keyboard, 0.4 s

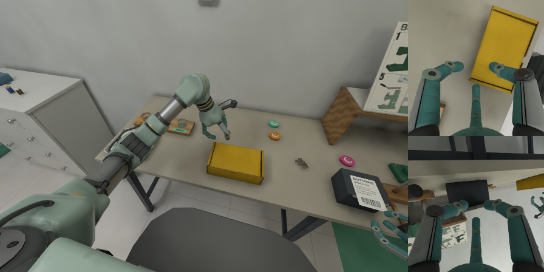R 539 523 157, -13 37 92, -79 -60 13, 35, tips 0 -26 146, 22 13 146, -22 13 146. L 72 465 477, 42 91 3, 51 -21 -83, 55, tips 0 36 146, 30 -17 147, -31 -18 147. Base. Head 16 45. Camera 596, 0 71 71, 100 0 0

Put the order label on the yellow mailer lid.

R> a3 f3 w40 L> x1
